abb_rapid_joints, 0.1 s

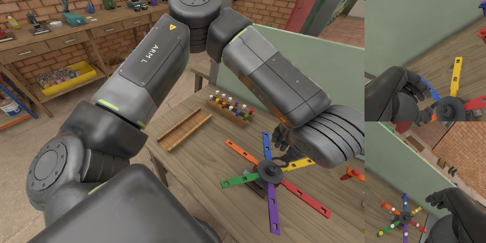R joints 118 53 -61 98 -94 112 -138, 416 -288 509, 0 0 -100, 100 0 0, 96, tips 15 -12 123, 21 106 124, 4 106 125, -13 107 122, -28 104 102. L joints 114 14 -106 118 -109 85 -65, 399 -5 216, 0 0 -100, -99 -17 0, 16, tips 12 -33 123, 21 -63 125, 4 -65 125, -13 -65 122, -27 -67 110. Torso joints 321. Base. Head 45 48. Camera 58 53 590, 46 47 -75, 71 -71 -2
T_ROB_R: MoveAbsJ [117.9,53.4,-60.5,98.1,-93.7,111.7,-137.6], vmax, fine, tool0;
T_ROB_R: g_MoveTo 96.0;
T_ROB_R: Set_thumb [15.0,-12.0,123.1];
T_ROB_R: Set_index [21.1,105.6,124.2];
T_ROB_R: Set_middle [4.0,106.3,125.3];
T_ROB_R: Set_ring [-12.5,106.7,121.6];
T_ROB_R: Set_little [-28.1,104.4,102.2];
T_ROB_L: MoveAbsJ [114.5,13.8,-105.8,117.9,-108.9,85.1,-64.6], vmax, fine, tool0;
T_ROB_L: g_MoveTo 15.9;
T_ROB_L: Set_thumb [11.6,-33.1,122.8];
T_ROB_L: Set_index [21.4,-62.7,124.7];
T_ROB_L: Set_middle [3.8,-65.2,124.9];
T_ROB_L: Set_ring [-12.6,-65.1,122.0];
T_ROB_L: Set_little [-27.4,-67.3,109.6];
Set_torso [321.0];
Set_base [0.0,0.0,0.0];
Set_head [45.0,48.1];

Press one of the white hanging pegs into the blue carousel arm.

T_ROB_R: MoveAbsJ [117.9,53.2,-60.6,98.1,-93.7,111.7,-137.5], vmax, fine, tool0;
T_ROB_L: MoveAbsJ [115.9,13.1,-104.4,116.6,-105.7,87.7,-62.9], vmax, fine, tool0;
T_ROB_L: g_MoveTo 20.6;
T_ROB_L: Set_thumb [14.7,-28.9,123.9];
T_ROB_L: Set_index [21.3,-64.0,125.0];
T_ROB_L: Set_middle [3.8,-65.3,124.9];
T_ROB_L: Set_little [-27.3,-67.4,109.6];
Set_head [44.9,48.0];
